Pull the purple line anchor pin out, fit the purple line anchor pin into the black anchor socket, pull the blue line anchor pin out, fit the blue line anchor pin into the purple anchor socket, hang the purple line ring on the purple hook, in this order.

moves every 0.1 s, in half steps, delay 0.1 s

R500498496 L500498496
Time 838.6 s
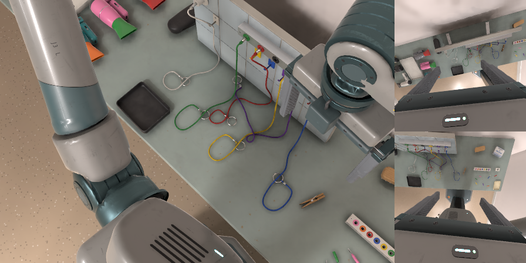C568 R535657307500600500563500422128e592628258 L498661415500600500563500422128e425617377

B497503500
B491512500
B482525500
B473536500
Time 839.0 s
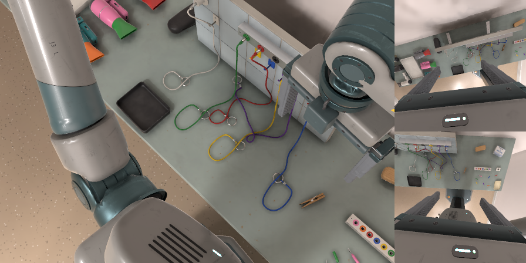C568 R529657308499600500563500422128e586628259 L493661416499600500563501422128e419617379

B466544500
B463548500
B463549500
B466545501
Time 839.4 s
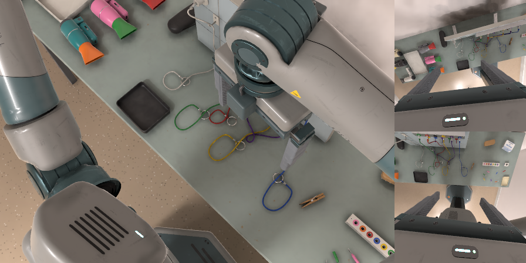C568 R505656314500600500563499422128e563628265 L468661422500600500563500422128e396617384

B472538500
B480527500
B488515500
L506496493
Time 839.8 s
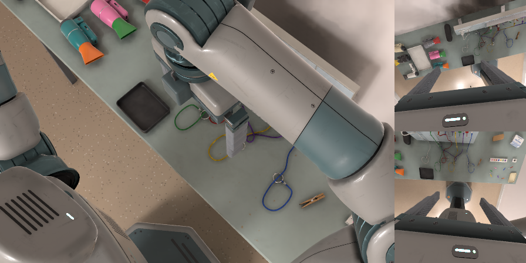C568 R491657318500600499563499422128e549628268 L454661426500600500563499422128e382616388

hold
hold
hold
hold
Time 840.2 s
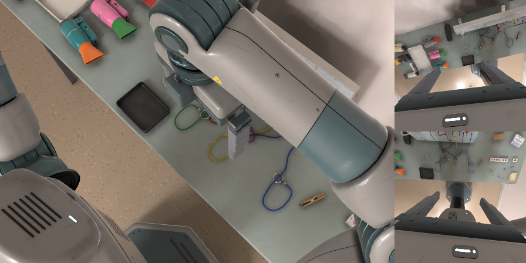C568 R492657317500600500563500422128e549628268 L455661425500600500563500422128e382617388

hold
hold
hold
hold
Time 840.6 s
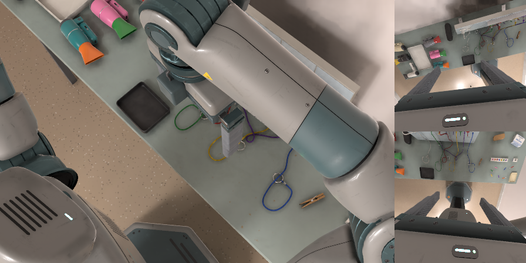C568 R491657317500600500563500422128e549628269 L454661425500600500563500422128e381617388

hold
hold
hold
hold
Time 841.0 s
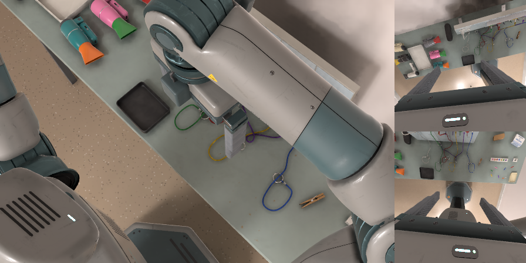C568 R491657318500600500563500422128e548628269 L454661425500600500563500422128e381617388

R507508501500500500460e505504498
R515518509502500499460e508502490
R530540522505500496460e512498479
R543560536510498489460e512492468
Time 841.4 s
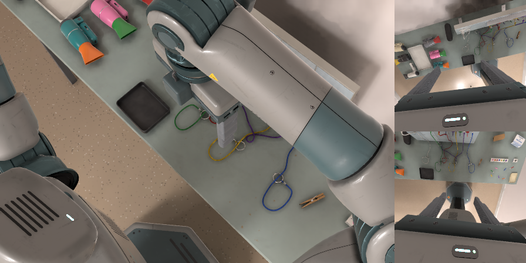C568 R493660319500600500563500422071e549628267 L455661425500600500563500422128e381617388

R558582550519498478460e510480454
R569598561526496471480e506474447
R578606566531496466500e510488460
R582610568532494464500e520512482
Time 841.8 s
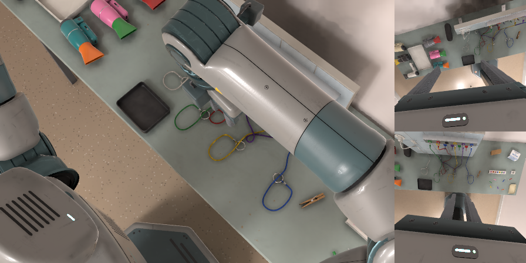C568 R505677330517598514564500423028e551625260 L454661425500600500563500422128e381617388

R582612570534494463500e528532503
R581612571534494463500e529544515
R581612571535494462500e534560526
R578612570534496463500e536574536
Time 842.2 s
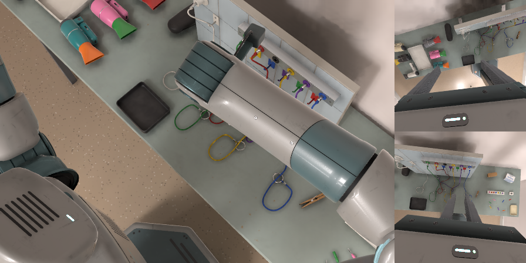C568 R517694341534590529566500425028e555630261 L455661425500600500563500422128e381617388

R578612570534496465500e534582542
R576610571533496465500e531582543
R575604567527496472500e526582539
R568596563520496480500e525580535
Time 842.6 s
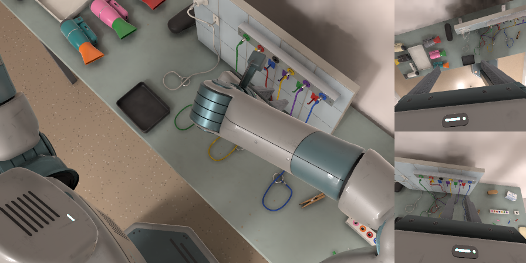C568 R532714354550574546568500427028e560643268 L455661425500600500563500422128e381617388

R556578551
R542558538
R526536523
R514520511
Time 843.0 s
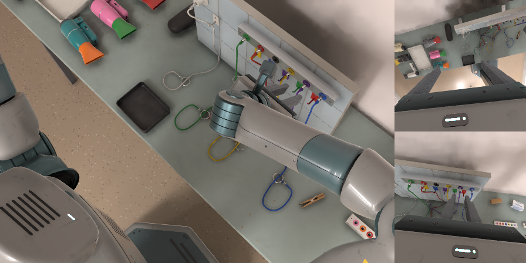C568 R539723361551571548569500427028e563652271 L455661425500600500563500422128e381616388

R506508504
hold
hold
hold
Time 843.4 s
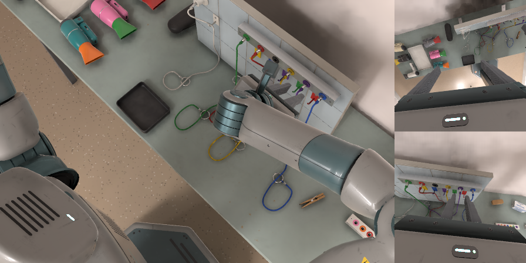C568 R539725361551571548569500427028e563654271 L455661425500600500563500422128e381616388

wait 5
R499496494
hold
hold
hold
hold
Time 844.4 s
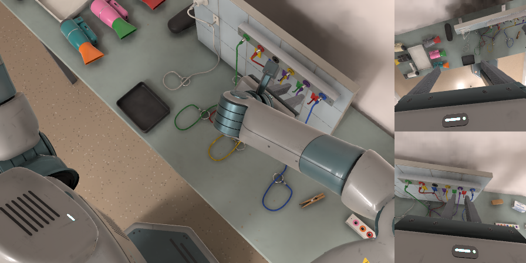C568 R539724361551571549569500427028e563653271 L455661425500600500563500422128e381616388

R503504501500500500497
R510512507
R518526516500498500500
R526536523500496500495
R529538524
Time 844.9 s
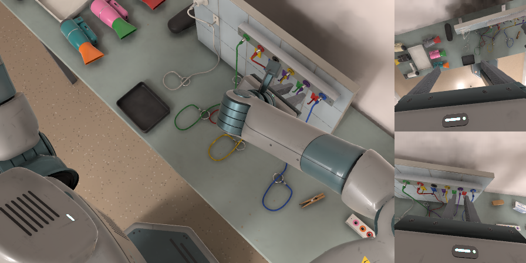C568 R542728364551571549569500428020e564656272 L455661425500600500563500422128e381616388

R525532522
R517522514
R510512507502500499500
hold
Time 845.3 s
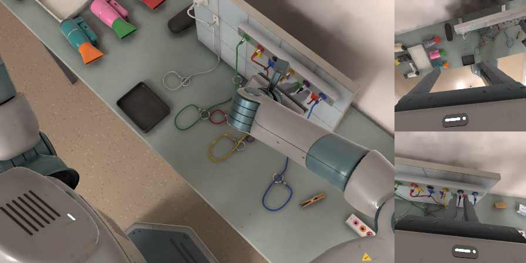C568 R545733367551571549570500428020e565660273 L455661425500600500563500422128e381616388

hold
hold
R501498497500500500480
hold
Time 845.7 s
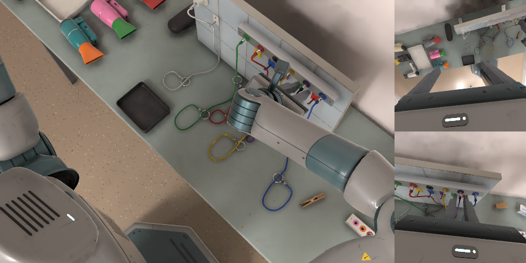C568 R545733367551571549570500429009e565661273 L455661425500600500563500422128e381616388

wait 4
R497498493
R493498490
R485498482
R478498475
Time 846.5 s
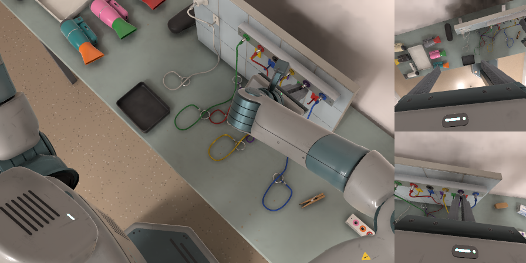C568 R545733367551571550570500428009e565661273 L455661426500600500563500422128e381616388

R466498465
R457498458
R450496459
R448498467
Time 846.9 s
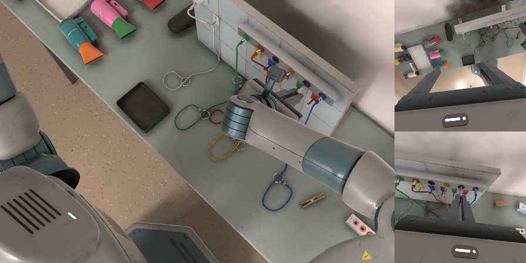C568 R540733362551571550570500429009e564659273 L454661425500600500563500422128e381616388

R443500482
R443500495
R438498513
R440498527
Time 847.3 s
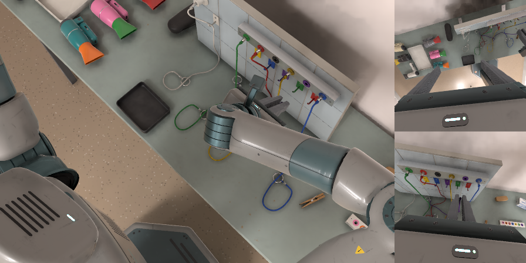C568 R531733360551571549570500428010e560659279 L455661425500600500563500422128e381617388

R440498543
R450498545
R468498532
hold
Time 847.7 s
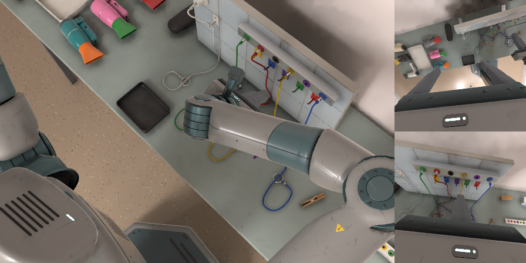C568 R521733367551571549570500428000e553659288 L454661425500600500563500422128e381616388

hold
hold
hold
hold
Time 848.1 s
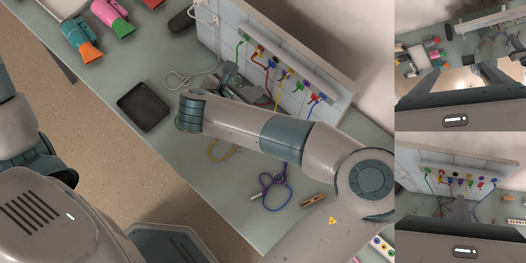C568 R521733368551571549570500428000e553659288 L455661425500600500563500422128e381616388

hold
R498502486500500500540
R495506469498504501540
R493514446493524508540
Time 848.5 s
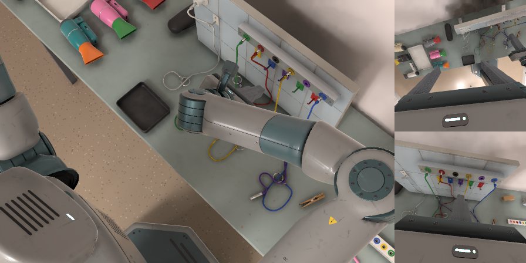C568 R521733366551571549570500428037e553659288 L455661425500600500563500422128e381616388

R490520430488548517513
R488522426486576526500e472508535
R489522428484596532500e462494537
R491522432488608536500e467488528
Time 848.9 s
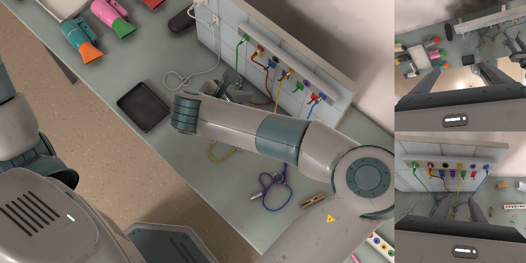C568 R520737357554579530547501412050e550660292 L455661425500600500563500422128e381616388

R490520434492612536500e480486514
R493522435500614538500e506504495
R493524437506614537500e531520477
R498528437512614536500e553534458
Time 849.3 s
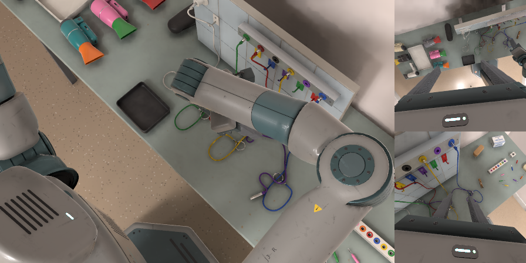C568 R518741345541591491477501403050e549659292 L454661425500600500563500422128e381616388

R497530440516614535500
R499532441521614532500
R500534443526614528500
R504538446531614521500e583554398
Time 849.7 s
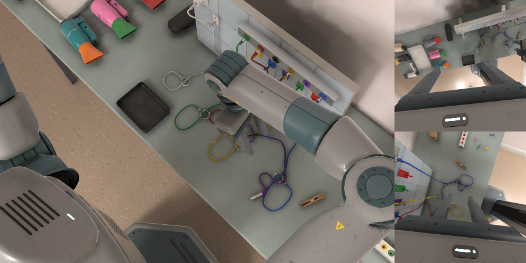C568 R518746337517597483428500430050e561665281 L455661425500600500563500422128e381616388

R506542447532614516500e575550395
R509546452531614510500
R513548457524616504500
R513552461516618501500
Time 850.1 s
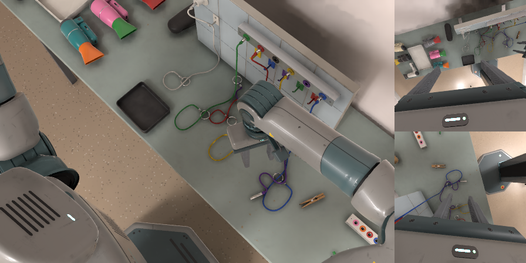C568 R519753329501600496401501488050e572672265 L455661425500600500563500422128e381617388

R515556465507620501500
R514558467503620501500
R514562472500618500500
R511568475500608500500e508538490
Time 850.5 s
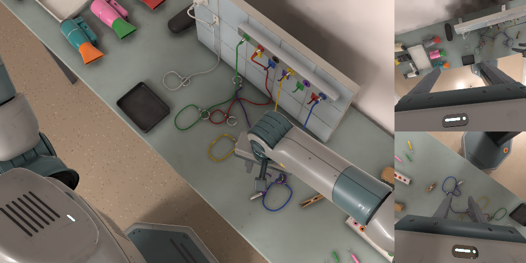C568 R522762324500600500415499553050e576678259 L454661425500600500563500422128e381617388

R508576479500594500500
R506576484500564500500
R503572488
R501552493
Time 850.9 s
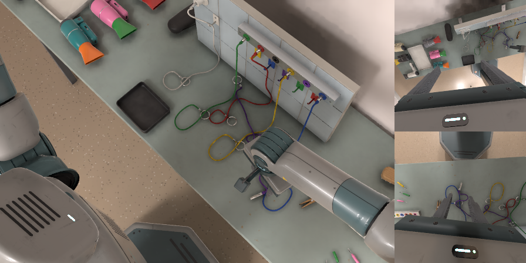C568 R523775321500600500451500587050e577686258 L455661425500600500563500422128e381617388

R500532496500504500500
hold
R499504498
hold
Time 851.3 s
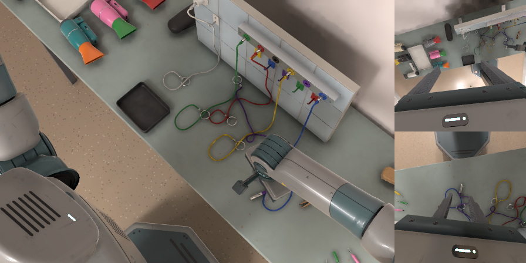C568 R523780320499600500454500589050e577689259 L455661425500600500563500422128e381617388

hold
hold
R496506495500500500466
R490516493500502500500
R482534490500508500500
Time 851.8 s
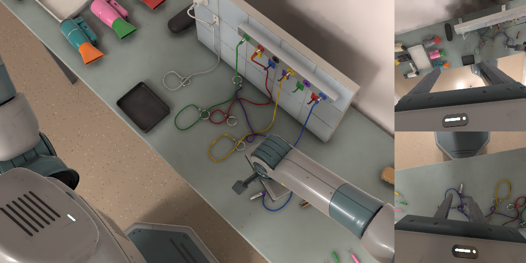C568 R523782320500600500454500589016e577690259 L455661425500600500563500422128e381617388

R475550487500514500500
R475562487500514500500
R480564489502510499500e491546515
R488556492
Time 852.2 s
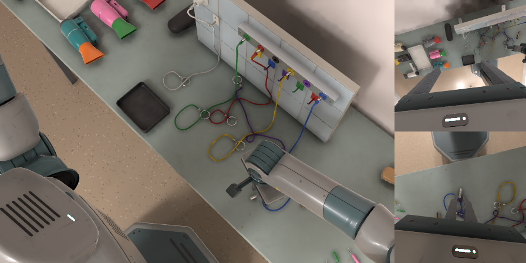C568 R519789319500600500460500592016e576697261 L455661425500600500563500422128e381617388

R493542494
R497528497
R499514498
R502508499
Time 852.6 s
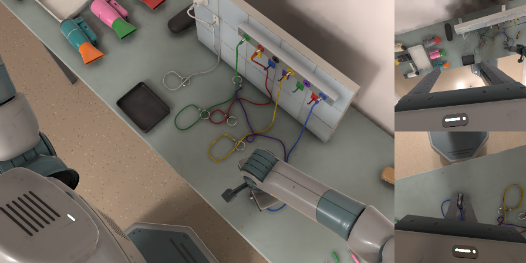C568 R518796318500600500461500592016e575701262 L455661425500600500563500422128e381617388

R504502500
R512500501
R520500504
R522500505
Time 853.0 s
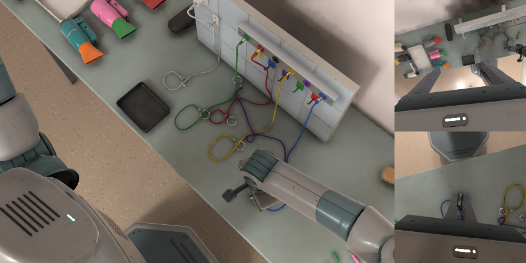C568 R519797319500600500461500592016e575701261 L454661425500600500563500422128e381617388

R520500506
hold
hold
R504500498500500500500
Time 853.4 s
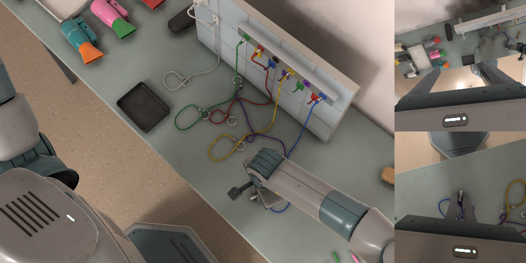C568 R522797320500600500461500592016e576700260 L455661425500600500563500422128e381617388

hold
R502500499500500500484
hold
hold
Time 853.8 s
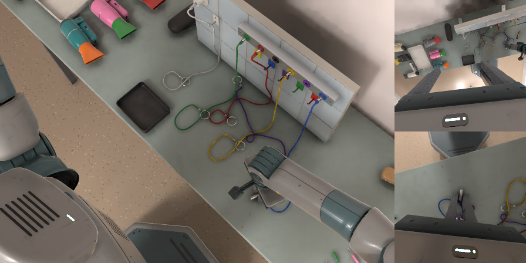C568 R522797320500600500462500592009e576700260 L455661425500600500563500422128e381617388

hold
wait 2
R499490498
R498476496
R499450498500496500500
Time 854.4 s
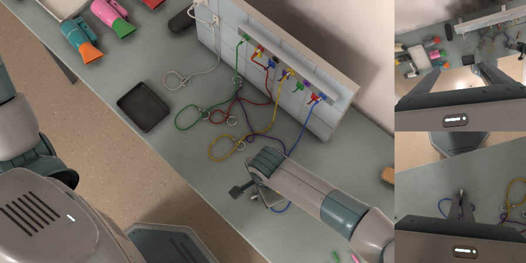C568 R522797320500600500461500592009e576700260 L455661425500600500563500422128e381617388

R499428498500488500500e504446498
R498410505500462500500
R496402511500432500500
R493404519500406500500
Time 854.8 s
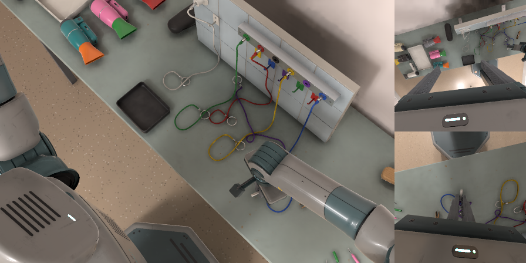C568 R522785321500600500451500587009e576690260 L455661425500600500563500422128e381617388

R492412526500392500500
R490422531498386501500e484444527
R489428538500384500500e484450527
R487434543500384500500
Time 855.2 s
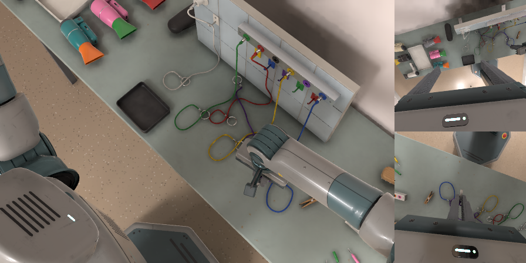C568 R521770326500600500407500536009e574680264 L455661425500600500563500422128e381617388

R487438548500384500500
R486438552500384500500
R485440555500384500500
R485440553500384500500
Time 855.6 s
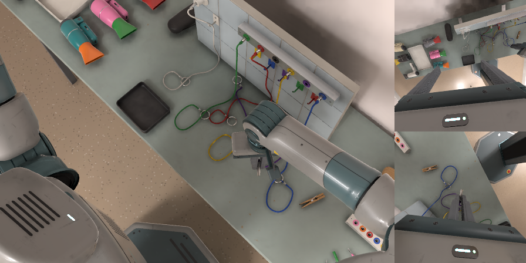C568 R519761334500600499402500480009e570675270 L455661425500600500563500422128e381617388

R485440553500384500500e472478544
R485440553502384499500
R485440553502384499500
R485442553502382499500
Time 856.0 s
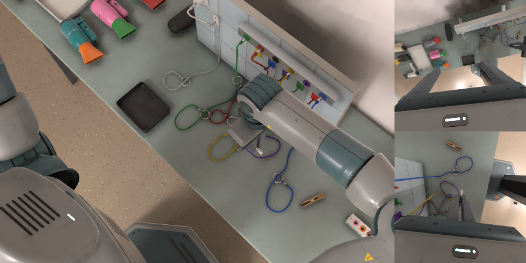C568 R516750344500600500442500419009e566672276 L455661425500600500563500422128e381616388

R487442554499382498500
R488442556499384498500
R489444558501384497500
R492446559502386499500
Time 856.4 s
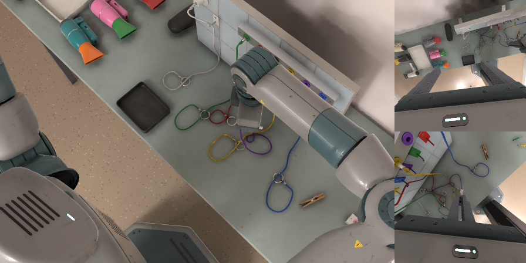C568 R514742352501600499496500400009e561670283 L455661425500600500563500422128e381616388

R496450559502388499500
R504458562502402499500
R514468564502420499500
R530478574502444499500
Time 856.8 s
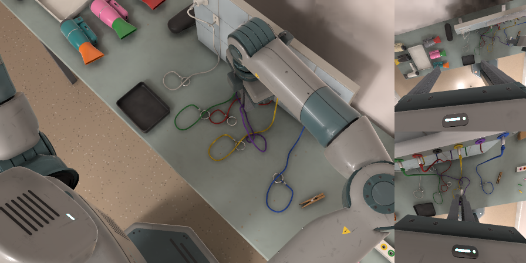C568 R514734364501600501558500419009e556670290 L455661425500600500563500422128e381616388

R546484582502466499500
R553492577
R553496564
R541498541
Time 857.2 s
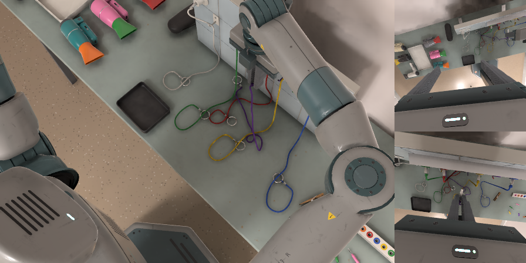C568 R521732376500600501570501428009e550671296 L455661425500600500563500422128e381616388

R526498523501500497500
hold
hold
hold
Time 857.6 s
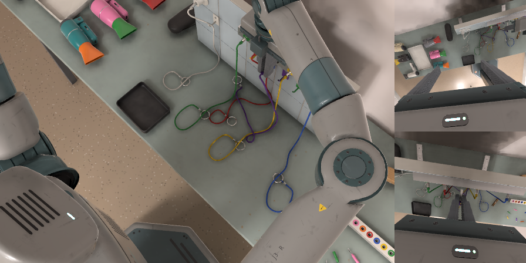C568 R525732381501600501570500428009e548671298 L455661425500600500563500422128e381616388

R501498497
hold
hold
hold
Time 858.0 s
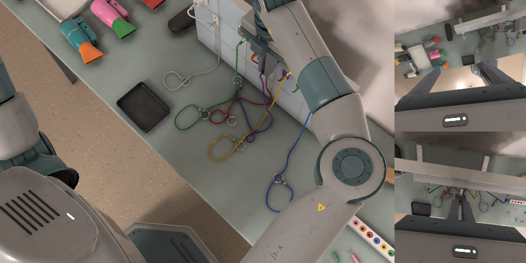C568 R525732381501600501570500428009e548671298 L455661425500600500563500422128e381616388

hold
hold
hold
hold
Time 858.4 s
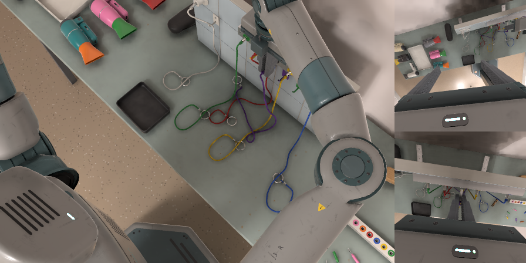C568 R525732381501600501570500428009e548671298 L455661425500600500563500422128e381616388

hold
hold
hold
hold
